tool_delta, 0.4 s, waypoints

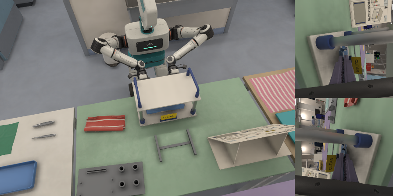R -52 1096 758, 21 36 -91, -7 93 35, 4. L 148 1097 796, 13 36 -92, 7 -93 -35, 4. Base. Camera 1142, -4 81 58, 100 5 0

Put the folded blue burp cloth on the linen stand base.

R500506493495500500528 L500494492505500500528 B500500500
